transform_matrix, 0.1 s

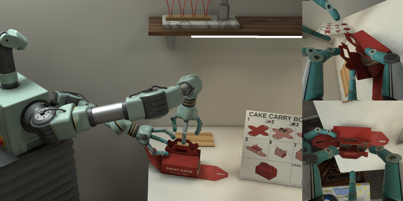R 577 -386 194, -2 4 -100, 9 -99 -4, 92, tips 0 -54 146, 46 27 147, -47 27 147. L 543 -323 125, 54 -77 -34, -81 -36 -47, 68, tips 0 43 146, 36 -21 146, -36 -21 146. Base. Camera -477 -1259 1102, 61 63 -48, 71 -70 0
right matrix: 0.996 0.091 -0.024 0.577 0.092 -0.995 0.043 -0.386 -0.020 -0.045 -0.999 0.194; gripper: 0.092; thumb: 0.000 -0.054 0.146; index: 0.046 0.027 0.147; middle: -0.047 0.027 0.147
left matrix: -0.236 -0.805 0.544 0.543 -0.529 -0.363 -0.767 -0.323 0.815 -0.469 -0.341 0.125; gripper: 0.068; thumb: 0.000 0.043 0.146; index: 0.036 -0.021 0.146; middle: -0.036 -0.021 0.146
base: 0.000 0.000 0.000

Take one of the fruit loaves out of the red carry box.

right matrix: 0.996 0.091 -0.024 0.577 0.092 -0.995 0.043 -0.386 -0.020 -0.044 -0.999 0.194; index: 0.047 0.027 0.147
left matrix: -0.236 -0.806 0.544 0.542 -0.529 -0.363 -0.767 -0.321 0.815 -0.468 -0.341 0.126; gripper: 0.069; index: 0.037 -0.021 0.146
